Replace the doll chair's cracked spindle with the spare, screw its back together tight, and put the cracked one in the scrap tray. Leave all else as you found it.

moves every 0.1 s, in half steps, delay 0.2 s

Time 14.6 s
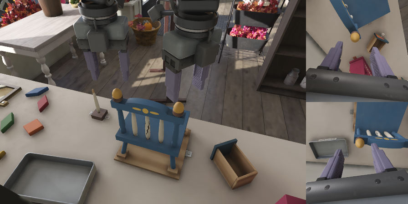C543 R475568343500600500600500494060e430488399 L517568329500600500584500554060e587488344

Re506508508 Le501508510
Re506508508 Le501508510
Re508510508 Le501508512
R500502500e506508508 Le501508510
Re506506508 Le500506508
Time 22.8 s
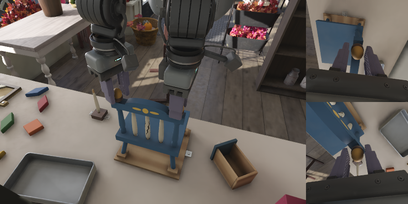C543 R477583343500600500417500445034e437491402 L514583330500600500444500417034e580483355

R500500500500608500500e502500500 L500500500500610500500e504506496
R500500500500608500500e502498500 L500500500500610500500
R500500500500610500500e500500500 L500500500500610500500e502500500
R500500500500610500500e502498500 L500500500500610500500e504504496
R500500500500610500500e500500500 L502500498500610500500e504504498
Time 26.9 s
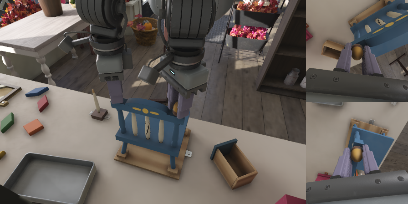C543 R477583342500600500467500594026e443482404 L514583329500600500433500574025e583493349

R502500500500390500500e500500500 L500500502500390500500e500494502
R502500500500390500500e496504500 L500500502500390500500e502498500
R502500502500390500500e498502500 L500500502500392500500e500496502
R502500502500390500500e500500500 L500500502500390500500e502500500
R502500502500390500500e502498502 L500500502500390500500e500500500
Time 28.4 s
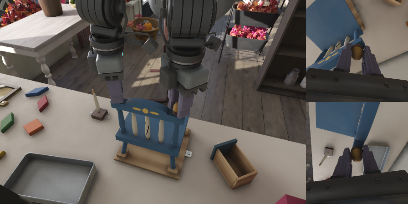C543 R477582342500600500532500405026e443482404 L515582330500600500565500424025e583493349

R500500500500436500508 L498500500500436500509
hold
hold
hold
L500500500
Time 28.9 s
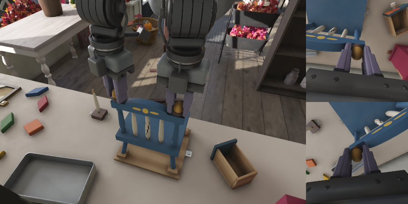C543 R477582342500600500573500431035e446479405 L514582330500600500593500464034e583493349

R500500500500508500500 L502500500500508500500
R500500500500546500500 L502500500500546500500
R500500500500588500500 L500500500500588500500e497480510
R500500500500606500500 L500500500500606500500
R500500500500608500500 L500500500500608500500e493474514
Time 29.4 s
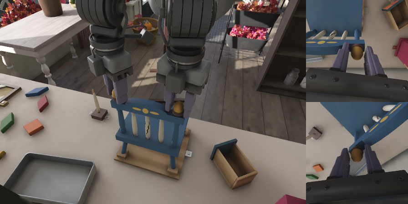C543 R477582342500600500545500411034e444481404 L514582330500600500576500435034e583492350

R500498500500610500500 L500500500500610500500
R500500500500610500500 L500500500500610500500e491474517
R500500500500610500500 L500500500500610500500
R500500500500610500500 L500500500500610500500
R500500500500610500500 L500500500500610500500
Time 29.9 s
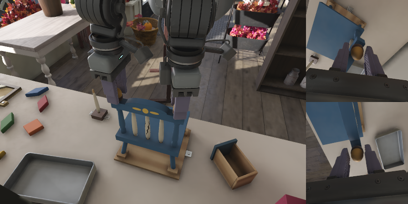C543 R477582343500600500446500416034e438489403 L515582330500600500482500402034e581485354

R500500500500610500500e492520492 L498498500500610502500e496488508
R500500500500610500500e502502498 L500500500500610500500e502500500
R500500500500608500500 L500500500500610500500
R500500500500610500500e504498500 L500500500500610500500e500500500
R500500500500610500500 L500498500498610500500e504504496
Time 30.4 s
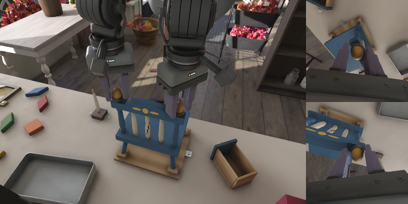C543 R477582343500600500400500503034e436493402 L514583330500600500406500465034e580482356

R500500500500610500500e504496500 L500500498500610500500
R500502500500610500500 L500500500500610500500e502502498
R500500500500610500500e502498500 L500500500500610500500
R500500500500610498500e500500500 L502500500500608500500e502502498
R500500500500610500500e502496500 L500500500500610500500e504506496
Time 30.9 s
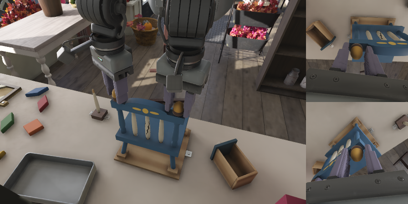C543 R477582343500600500453500588034e436492401 L515582330500600500423500564034e580482356

R500500500500610500500e500502498 L500500500500610500500e502502498
R500498500500610500500e502498500 L500500500500610500500e502502500
R500500500500610500500e500502500 L500500500500610500500
R500500500500610500500e502498500 L500500500500610500500e500498502
R500500500500610498500e498502500 L500500500500610500500e502500500
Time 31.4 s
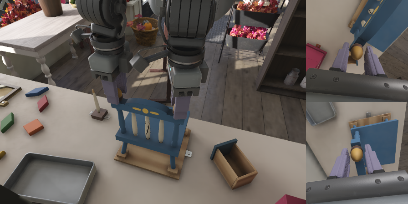C543 R477582343500600500552501585034e436492401 L515583330500600500516500599034e580482356

R500500500500608498500e500498500 L500502500500610500500e502502498
R500502500500610500500e500502498 L498500500500610500500
R500500500500610500500 L500500500500610500500
R500500500500602500500 L500500500500602500500
R500500500500564500500 L500500500500562500500
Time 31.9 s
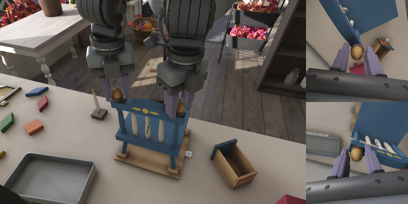C543 R477582342500600500600500498034e435494401 L514582330500600500593500536034e579480357

L500500500500522500500
hold
R500500500500500500466 L500500500500500500465
hold
hold
hold
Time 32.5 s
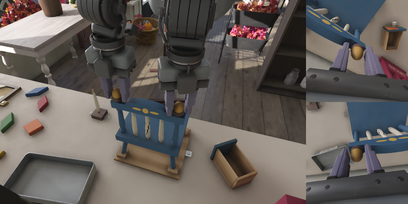C543 R477582342500600500595500470034e435496400 L514583330500600500600500509034e578479359

hold
hold
hold
hold
R502500500500454498500e506484504 L500498500500454500500
R502500500500408498500 L500498500500408500500
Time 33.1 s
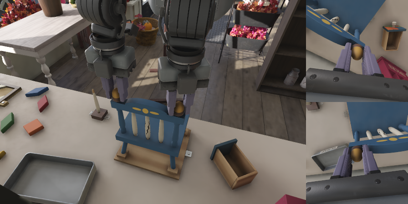C543 R477582343499600500595500470026e435496400 L514583330500600500600500509026e578479359

R502500500500390500500 L500498500500390500500
R502500500500390500500e514476507 L500498500500390500500
R502500500500390500500 L500498500500390502500
R502498500500390500500 L500498500500390502500
R502498500500390500500e518472505 L500498500500390502500
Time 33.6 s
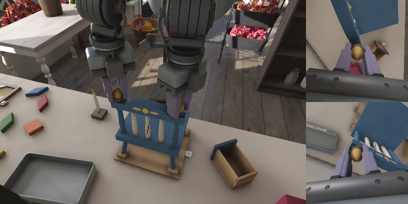C543 R477582343500600499585500553026e438489402 L514583330500600500558500581026e581485354

R502498500500390500500 L500498500500390500500
R502498500500390500500 L500498500500390500500
R502498500500390500500e522474507 L500498500500390502500e507518490
R502498500500390500500e514484505 L500496502500390502500
R502498500500390500500e508494502 L500496502500390500500e502502500
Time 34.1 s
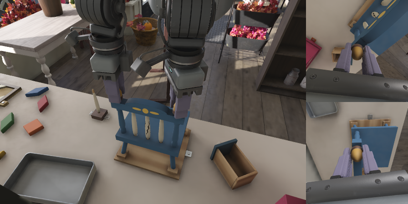C543 R477582342500600500497500600026e442483404 L514582329500600500459500591026e583492350

R502498500500390500500e502498500 L500496502502390500500e498496502
R502498500500390500500e500500500 L500496502502390500500e498494502
R502498500500390500500e502496502 L500496502502390500500e500498500
R502496500500390500500e500498500 L500496502500390500500e500496502
R502496500500390500500e496504500 L500496502500390500500
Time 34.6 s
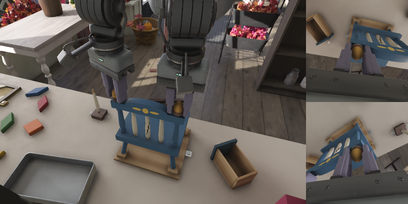C543 R477582342500600500412500548026e443482404 L514582329500600500401500511026e583492350

R502496500500390500500e500500502 L500496502502390500500e500498502
R502496500500390500500e498500502 L500496502502390502500e502496502
R502496500500390500500 L500496502500392500500e500494502
R502496500500390500500e500496502 L500494502500390500500e500500500
R500496500500392500500e494504500 L498494500500390500500e500494502
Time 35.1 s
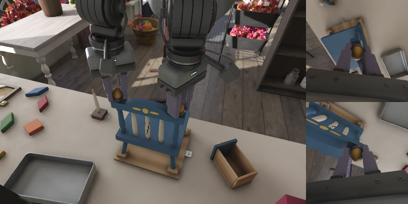C543 R477582342500600500414500448026e444481404 L515582329500600500440500420026e583492350

R500496500500392500500e498498502 L498494500500390500500e502498502
R500496500500390500500e498498502 L498494500500390502500e502494504
R502494500500390500500e498496504 L500494500500390502500e504498500
R502494500500390498500e498496504 L500494500500390500500e502498500
R502494500500390498500 L500494500500390500500e500498500
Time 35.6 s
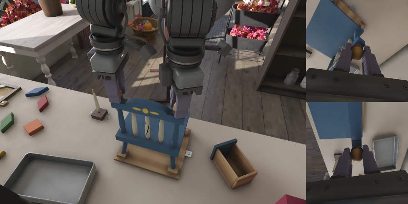C543 R477582342500600500501500400026e444482404 L515582330500600500539500408026e583492350

R500494500500398500500 L500494500500398500500
R500494500500436500500 L500494500500436500500
hold
L500494500500496500500
hold
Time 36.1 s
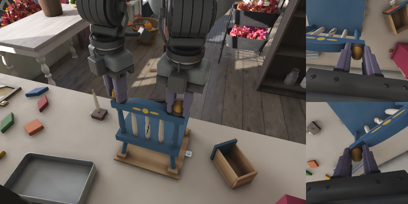C543 R477582343500600500573500431026e446479405 L515582330500600500593500464026e584494349

hold
R502494500500500500510 L500494500500500500510
R502494500500500500509 L500494500500500500508
hold
R500496500
R498502500500510500500 L500502500500508500500
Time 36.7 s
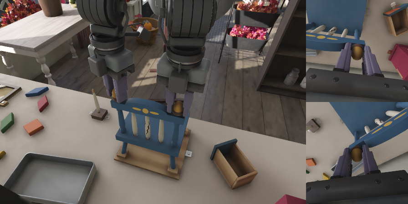C543 R477582342500600500573500432036e447478405 L514581330500600500593500464036e584493349

R498502500500548500500 L500502500500546500500e496486508
R500500500500588500500 L500502500500588500500
R500500500500606500500 L500500500500606500500
R500500500500610500500 L500500502500610500500e493476512
R500500500500610500500 L500500500500610500500
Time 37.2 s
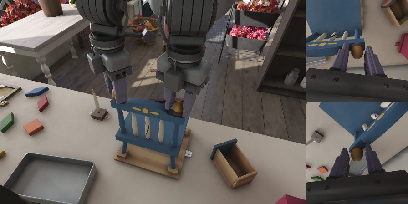C543 R477582342500600500536500407035e443482404 L514582330500600500569500428034e583490351

R500500500500610500500 L500500500500610500500
R500500500500610500500 L502500500500610500500e489474519
R500500500500610500500 L502500500500610500500
R500502500500610500500 L500500500500610500500
R500500500500610500500 L498500500498610500500e494490506
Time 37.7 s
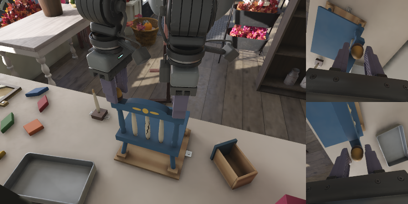C543 R477582343500600500438500422035e438490402 L514582330500600500472500404034e581484355

R500500500500610500500e496504500 L500500500498610500500e500498500
R500500500500608500500 L500500500500610500500
R500500500500608500500e502496502 L500500500500610500500e502502498
R498502500500610500500 L500500500500608500500
R500500500500610500500e504494502 L500500500500608500500e502502498
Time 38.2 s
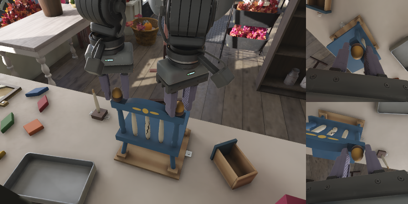C543 R477582343500600500401500514035e436492402 L514582330500600500403500475034e580482356

R500500500500610500500 L500500500500610500500e504504496
R500498500500610500500e504496500 L500500500500610500500e502502498
R500502500500610500500e500502500 L500500500500610500500e502502500
R500500502500610500500e502498500 L500500500500610500500e500500500
R500500502500610500500e500502500 L500500500500610500500e500500500
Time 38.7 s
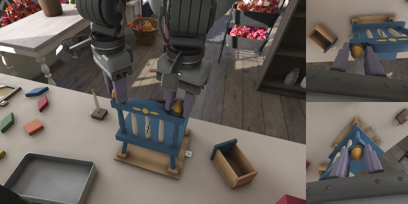C543 R477582342500600500462500592035e436492402 L514582330500600500429500571034e580483356

R500500500500610500500e502496500 L500500500500610500500
R500502500500610500500e500502498 L500502500500610500500e500498502
R500500500500610500500e502498500 L500500500500610500500e504504496
R500500500500602498500e500502500 L500502500500602500500
R500498498500564498500 L500498500500564500500e500496502
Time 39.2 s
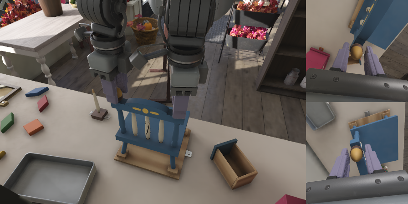C543 R477582343500600500560501580035e436492401 L514582330500600500525500597034e580482356

L500500500500522500500
R500500500
R500502500500500500465 L500500500500500500466
hold
R500500500
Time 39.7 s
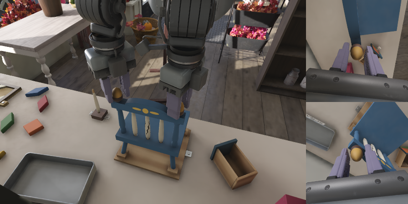C543 R477582342500600500586500551035e436493401 L514582330500600500560500580034e580482356

hold
hold
hold
R500500502500492500500 L500500500500492500500
R500498502500454500500 L500500500500454500500
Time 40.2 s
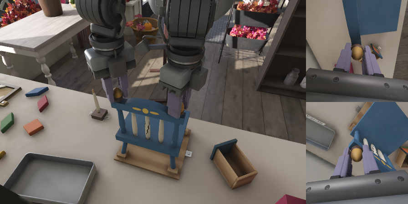C543 R477582342500600500586500551026e436493401 L514582330500600500560500580026e580482356

R500498502500412500500 L500498500500412500500
R500498502500392502500e518472507 L500498500500394500500
R500498500500390502500 L500498500500390500500
R500496500500390500500 L500498500500390500500
R500496500500390500500e521470509 L500496502500390500500e509518487
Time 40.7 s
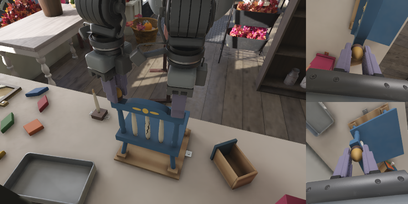C543 R477582342500600500538500593026e438488403 L514582329500600500499500600026e582487352

R500496500500390502500 L500496502500390500500
R500496500500390500500 L500496502502392500500
R500494500500390500500e510484505 L500496502502392500500e504502498
R500494500498390500500e506490504 L500494502500390500500
R500494500498390500500e502494504 L500494502500390500500e502492504
